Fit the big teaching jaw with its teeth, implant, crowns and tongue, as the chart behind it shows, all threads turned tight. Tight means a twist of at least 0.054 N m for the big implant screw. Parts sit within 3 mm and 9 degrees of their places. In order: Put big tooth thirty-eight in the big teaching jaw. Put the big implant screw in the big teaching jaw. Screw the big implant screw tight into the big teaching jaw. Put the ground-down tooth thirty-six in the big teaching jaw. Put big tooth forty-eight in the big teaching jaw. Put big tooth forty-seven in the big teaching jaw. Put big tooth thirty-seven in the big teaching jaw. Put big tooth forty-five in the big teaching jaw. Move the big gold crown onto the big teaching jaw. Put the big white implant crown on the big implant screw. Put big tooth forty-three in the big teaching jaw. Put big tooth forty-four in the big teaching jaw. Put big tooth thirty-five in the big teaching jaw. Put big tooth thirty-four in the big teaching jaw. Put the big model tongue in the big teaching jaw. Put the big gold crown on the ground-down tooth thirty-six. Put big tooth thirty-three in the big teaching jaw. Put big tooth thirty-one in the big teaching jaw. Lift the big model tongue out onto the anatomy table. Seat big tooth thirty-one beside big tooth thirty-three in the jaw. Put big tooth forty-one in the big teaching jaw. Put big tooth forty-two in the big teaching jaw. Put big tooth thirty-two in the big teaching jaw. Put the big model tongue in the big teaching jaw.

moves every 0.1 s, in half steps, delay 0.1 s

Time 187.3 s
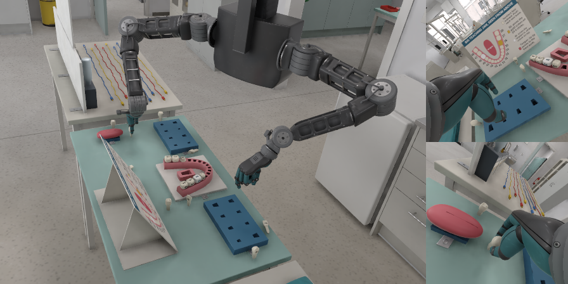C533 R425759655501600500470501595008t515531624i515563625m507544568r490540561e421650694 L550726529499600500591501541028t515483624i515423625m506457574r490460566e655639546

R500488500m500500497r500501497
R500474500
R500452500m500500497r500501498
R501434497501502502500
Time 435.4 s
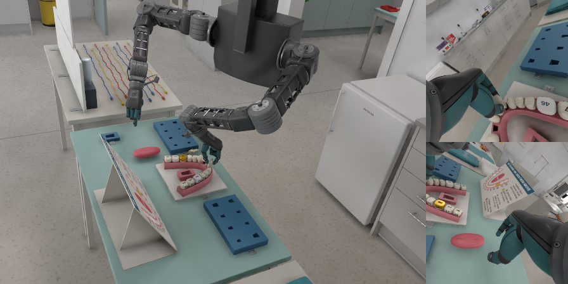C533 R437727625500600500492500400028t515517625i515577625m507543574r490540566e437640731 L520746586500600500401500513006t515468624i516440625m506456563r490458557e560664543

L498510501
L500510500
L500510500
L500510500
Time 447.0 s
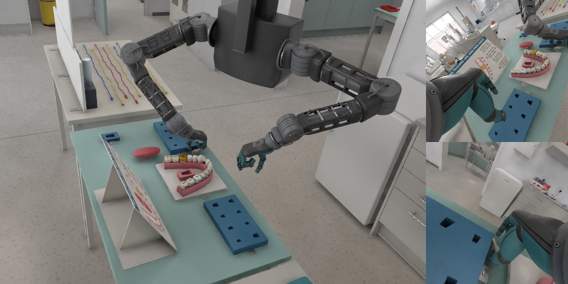C533 R506765633506599512590489542029t515516624i515577625m507544574r490540566e428667660 L550709529499600500599501489029t515483625i515423625m507456574r490460566e658639550

R506500495491502496500
R505500493494500496500
R507500492495500498500
R508500494
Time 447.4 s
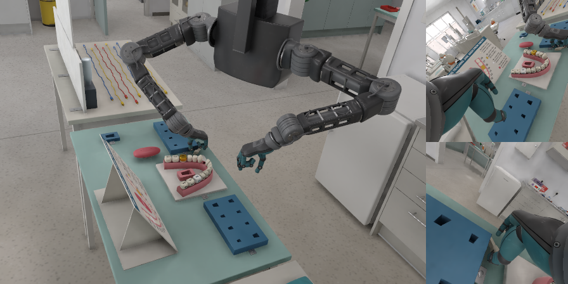C533 R508765632509599505590489542029t515516624i515577625m507544574r490540566e428668662 L550709529499600500599501489029t515483625i515423625m507456574r490460566e658639550

R508500494
R508500494499500498500
hold
hold
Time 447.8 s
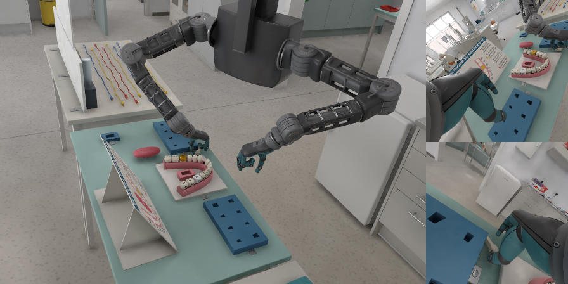C533 R510765631510599504590489542029t515516624i515577625m507544574r490540566e428668661 L550709529499600500599501489029t515483625i515423625m507456574r490460566e658639550

hold
R500496500
R498488501501502502500
R496472496508512507500
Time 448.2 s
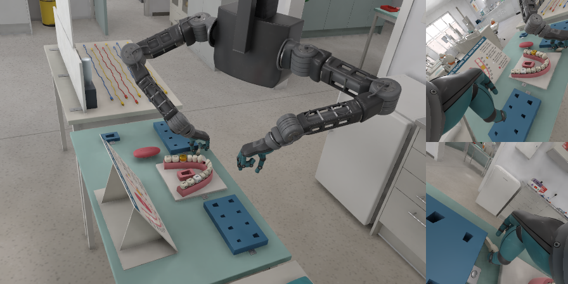C533 R510765631510599504590489542029t515516624i515577625m507544574r490540566e428668661 L550709529499600500599501489029t515483625i515423625m507456574r490460566e658639550

R494458492517522512500e489470492
R495450485522532516500e490464485
R498448483525538519500
R499458485524534517500
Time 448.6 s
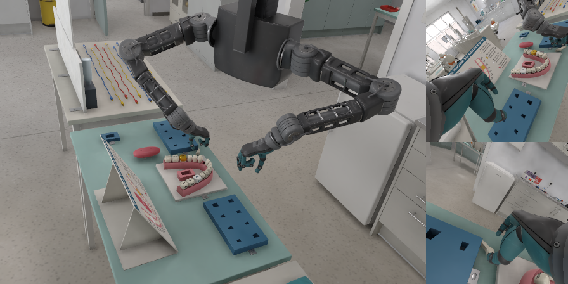C533 R508756629502599515597494524029t515516624i515577625m507544575r490540566e426661659 L550709529499600500599501489029t515483625i515423625m507456574r490460566e658639550

R498472487517524512500
R499486494508512507500
hold
hold
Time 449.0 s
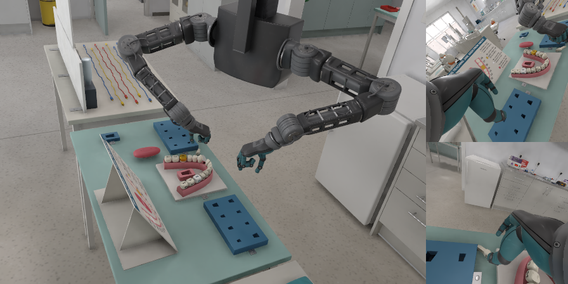C533 R508750627498597525600500509029t515516624i515577625m507544575r490540566e426659658 L550709529499600500599501489029t515483625i515423625m507456574r490460566e658639550

R500500500
R499500498502500499500t500503500i500497500
R498498492504506498500t500505500i500496500m500500499r500500499
R494498483511512499500t500503500i500497500m499500500r500500501
